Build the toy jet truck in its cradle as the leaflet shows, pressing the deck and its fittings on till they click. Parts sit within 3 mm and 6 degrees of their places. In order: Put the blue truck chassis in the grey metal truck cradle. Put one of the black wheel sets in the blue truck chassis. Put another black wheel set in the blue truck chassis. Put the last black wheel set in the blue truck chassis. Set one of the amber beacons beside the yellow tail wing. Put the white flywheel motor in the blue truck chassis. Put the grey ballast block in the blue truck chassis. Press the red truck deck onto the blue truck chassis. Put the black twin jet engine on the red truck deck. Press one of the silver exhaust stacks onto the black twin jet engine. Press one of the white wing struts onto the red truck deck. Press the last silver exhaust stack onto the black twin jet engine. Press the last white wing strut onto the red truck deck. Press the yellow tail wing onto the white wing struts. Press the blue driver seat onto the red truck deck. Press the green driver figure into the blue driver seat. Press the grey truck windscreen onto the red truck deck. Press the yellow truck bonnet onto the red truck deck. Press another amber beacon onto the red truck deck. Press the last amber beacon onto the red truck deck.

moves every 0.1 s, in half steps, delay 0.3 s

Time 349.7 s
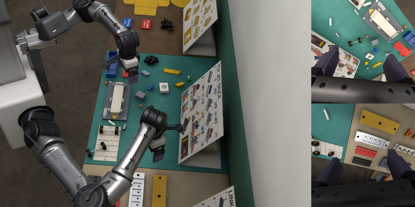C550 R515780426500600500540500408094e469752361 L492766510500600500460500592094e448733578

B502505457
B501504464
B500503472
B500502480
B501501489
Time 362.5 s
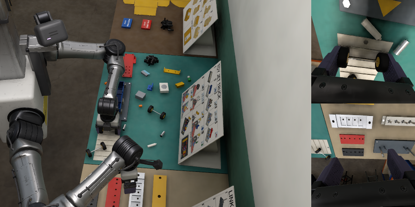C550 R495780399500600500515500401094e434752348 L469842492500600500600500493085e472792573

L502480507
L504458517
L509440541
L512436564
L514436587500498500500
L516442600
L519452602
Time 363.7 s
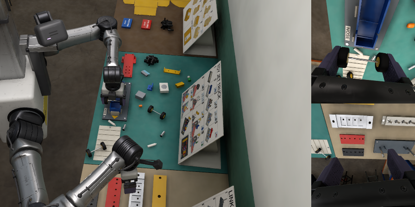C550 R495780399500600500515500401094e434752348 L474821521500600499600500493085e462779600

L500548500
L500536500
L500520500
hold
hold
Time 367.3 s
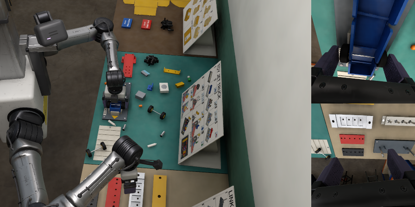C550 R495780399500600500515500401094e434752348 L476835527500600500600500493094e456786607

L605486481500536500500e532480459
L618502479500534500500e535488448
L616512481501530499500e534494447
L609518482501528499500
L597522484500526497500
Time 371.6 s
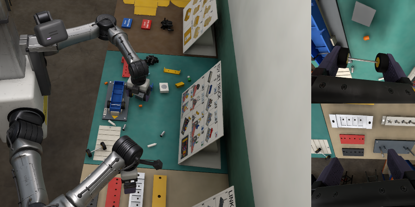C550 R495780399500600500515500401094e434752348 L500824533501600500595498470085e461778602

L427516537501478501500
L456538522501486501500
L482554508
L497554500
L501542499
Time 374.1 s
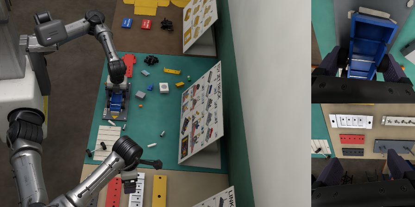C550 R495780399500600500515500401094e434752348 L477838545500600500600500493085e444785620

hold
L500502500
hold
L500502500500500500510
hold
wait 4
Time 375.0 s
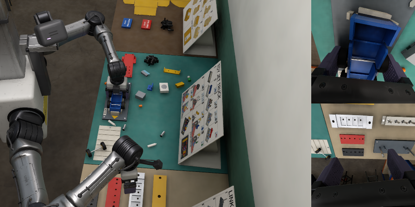C550 R495780399500600500515500401094e434752348 L477839545500600500600500493085e444786620

L500496500
L500474500
L501450499e504468504
L500424492500498500500
L495416479500494500500
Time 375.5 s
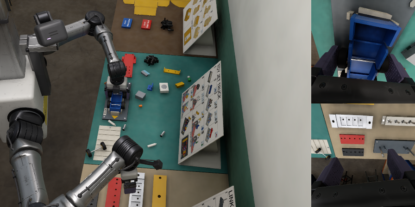C550 R495780399500600500515500401094e434752348 L477839545500600500600500493094e444786620

L485436441501482499500
L476464404501472499500
L470488377500470497500
L469496373500472497500
L466504376501474499500e574506384
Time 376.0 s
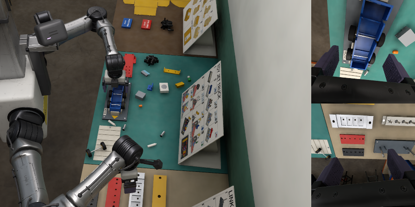C550 R495780399500600500515500401094e434752348 L475822537501600500600499502094e449778617

L466506376500476500500e565508376
L467510374499476499500e555510372
L469512376499476499500
L469514384501478499500
L473516393501478499500
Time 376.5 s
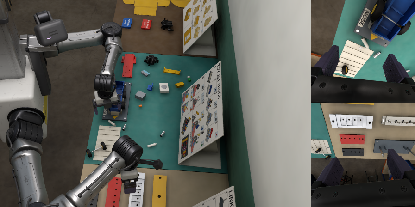C550 R495780399500600500515500401094e434752348 L467822505502600501597498526094e468779589

L476518406500478497500
L480518418499480499500
L480518432499484499500
L484520443500486500500
L489522458500490500500
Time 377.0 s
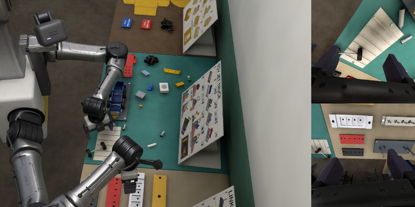C550 R495780399500600500515500401094e434752348 L460826477503600503589496545094e476783558

L493524472
L498516487
hold
hold
hold
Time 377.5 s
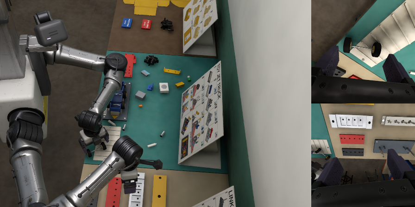C550 R495780399500600500515500401094e434752348 L456831466503600503585496552094e476787543

L501518501
L501534501
L501544501
L501540501
L501534501
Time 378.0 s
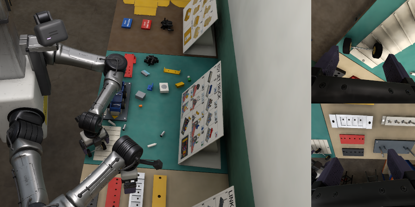C550 R495780399500600500515500401094e434752348 L457834465503600503585496552094e475788543

L500524500
hold
hold
L500500500
L500500500499502499480
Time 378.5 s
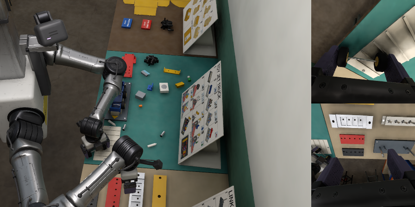C550 R495780399500600500515500401094e434752348 L457842466503600503585496552094e474793544

hold
L500500500500500500500
hold
hold
hold
hold
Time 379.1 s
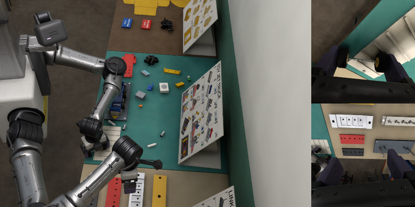C550 R495780399500600500515500401094e434752348 L457843466504600503585496552088e474793544

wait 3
L502478507500502500500
L505458518500504500500
L513448546499512501500
L518450573499518501500
L523454598500522503500
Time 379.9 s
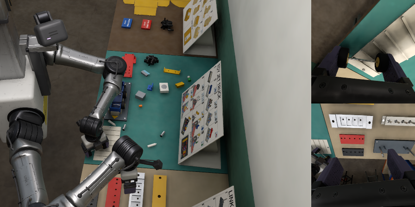C550 R495780399500600500515500401094e434752348 L457840466504600503586495551085e474793544

L525460610501524501500
L527466617500524503500
L527470620499522501500
L528474622500520503500
L528478624501520501500e451466628
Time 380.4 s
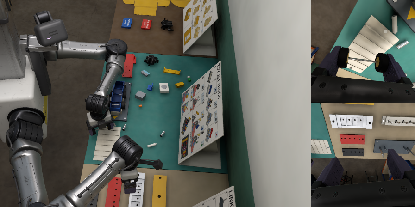C550 R495780399500600500515500401094e434752348 L462828488503600501593497535085e475785565

L530480623501520501500e441470624
L530482623501520501500
L528486622500522503500
L527490620499522501500
L526494615500522500500
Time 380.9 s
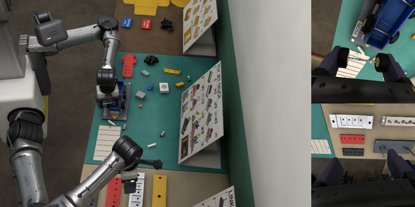C550 R495780399500600500515500401094e434752348 L469822519501600500598499517085e464777598

L524500605501522501500
L522512589501518501500
L517524571501514501500
L510540543
L502550515
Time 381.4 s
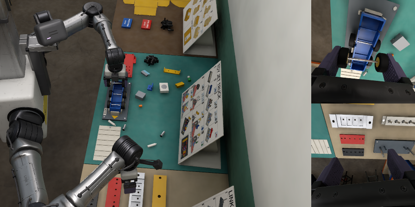C550 R495780399500600500515500401094e434752348 L476820549500600500600500498085e444775622

L500550500
L501538499e500510500
L501522499
hold
L500500500
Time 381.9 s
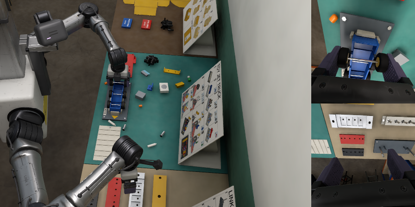C550 R495780399500600500515500401094e434752348 L477831556500600500600500494085e437779627

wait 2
L499502501
L499504501499500499500
L499506501
L500508500
L500510500
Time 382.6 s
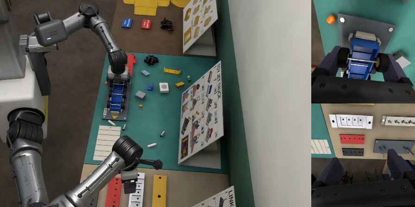C550 R495780399500600500515500401094e434752348 L478833556500600500600500494085e437779627

L500510500
L500510500
L500512500
L500512500
L500510500
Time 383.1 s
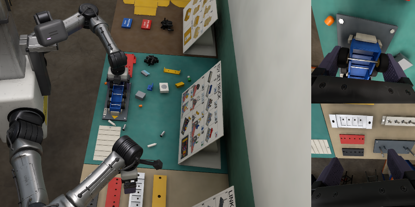C550 R495780399500600500515500401094e434752348 L477835556500600500600500494085e436781627

L500510500
L500510500
L500510500
L501510501
hold
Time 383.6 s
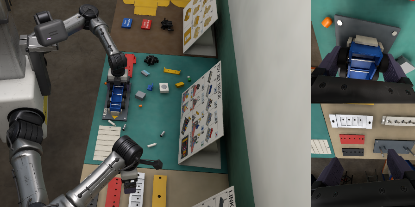C550 R495780399500600500515500401094e434752348 L477838556500600500600500494085e436782627

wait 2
L500502500500500500510
L500500500
hold
L500496500
L500478500
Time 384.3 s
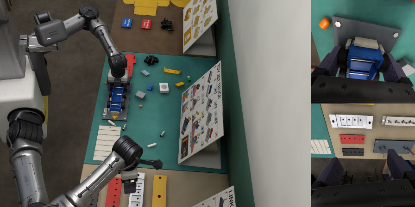C550 R495780399500600500515500401094e434752348 L478839556500600499600500493085e436783627

L500454500
L499428501500502500500
L496410502500506500460
L488398505500516500460
L475396510501528501460
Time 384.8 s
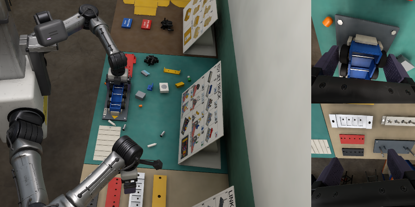C550 R495780399500600500515500401094e434752348 L478835556500600499600500494094e436781627

L457412518501544501500e471454520
Re500498500 L443440525500554500460e455466527
L435490528500558500460e444494533
L435536528500556500460e441514530
L447568520500548503460
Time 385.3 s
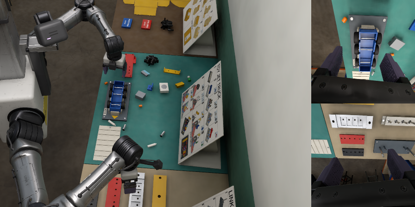C550 R495780399500600500515500401094e434752348 L473811558500600500597500474076e433770630

L463580515501536501467
L478582510500524500500
L485578505500516500500
L492568503
L496560502500502500500
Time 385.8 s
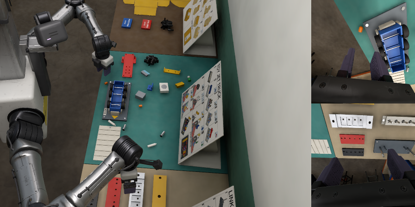C550 R495780399500600500515500401094e434752348 L459819564500600500576500435031e420773636

L499548501
L499536501
L500520500
hold
hold
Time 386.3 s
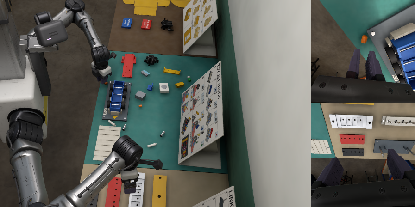C550 R495780399500600500515500401094e434752348 L456836565500600500571500430016e418780637

hold
L499502501
L499506501500502500500
L500510500
L500512500
L500512500500502500500
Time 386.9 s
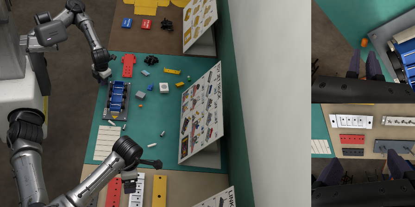C550 R495780399500600500515500401094e434752348 L456839565500600500571500430016e418782637

L500512500
L500512500
L500512500
L500512500
L500512500
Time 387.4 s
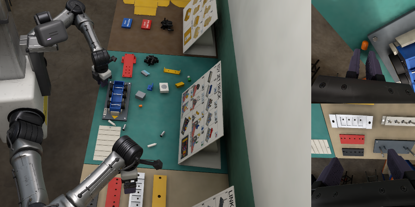C550 R495780399500600500515500401094e434752348 L456842565500600500570500429016e418783636

L500512500
L500510500
hold
hold
L500500500500502500484
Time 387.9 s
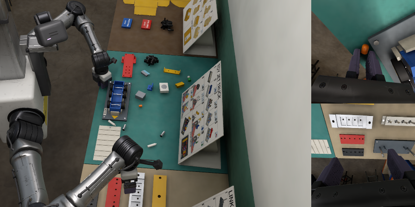C550 R495780399500600500515500401094e434752348 L456844565500600500570500429016e418784636

hold
L500500500500500500500
hold
hold
hold
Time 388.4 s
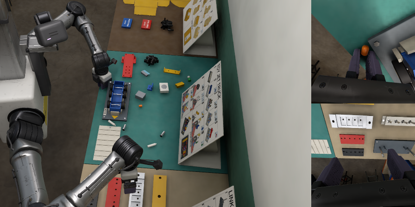C550 R495780399500600500515500401094e434752348 L456845565500600500569500428016e418785636

hold
hold
L501476501
L509450502500502500500
L533434508500506500500e511464499
L563436513500512500500
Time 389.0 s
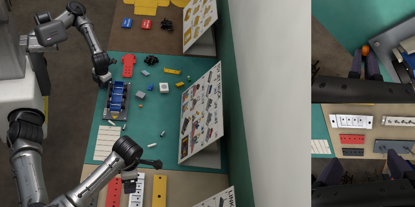C550 R495780399500600500515500401094e434752348 L456845565500600500570500428011e418785636

L597446520500516500500
L616460523500516500500
L626474527500516500500
L629486527501516499500
L629500527501516499500e562496464
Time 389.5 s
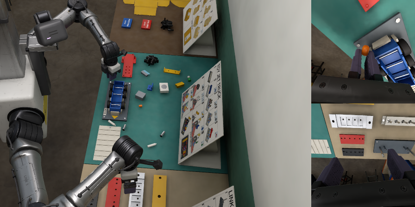C550 R495780399500600500515500401094e434752348 L471831569500600500563500422011e422778635

L629508527501514499500e564500458
L622518526501514499500e561506455
L610528523500514497500e562510451
L595538520500514497500
L579544517501512499500
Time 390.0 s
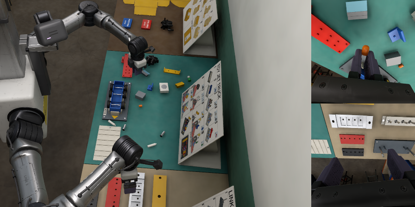C550 R495780399500600500515500401094e434752348 L504829576499600500552500415011e438776626

L557550514501508499500
L540552509501504499500
L522550506501502499500
L507542501
L499524501
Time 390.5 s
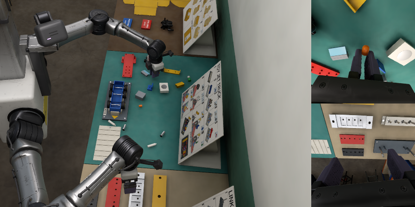C550 R495780399500600500515500401094e434752348 L523837580499600499544500410011e450781615

L499510501
hold
hold
L500500500500500500510
L500500500500500500507
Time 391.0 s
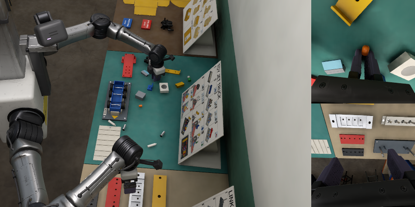C550 R495780399500600500515500401094e434752348 L526845580500600500543500410011e452785612

hold
hold
L501496499
L500476497
L502450494500504500540
L511436478500516500540
